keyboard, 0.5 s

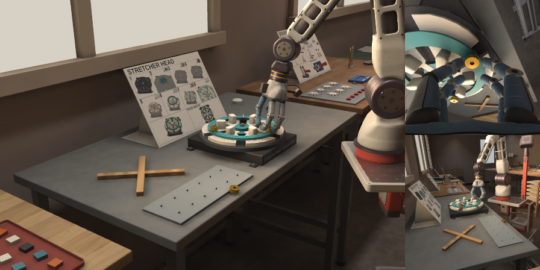R 202 485 1434, -24 97 -6, 26 0 -96, 32, tips 18 -24 147, 18 24 147, -18 24 147, -18 -24 147. Base. Camera 584, -1 34 94, 100 2 0

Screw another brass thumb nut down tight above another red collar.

> f3 s3 q9
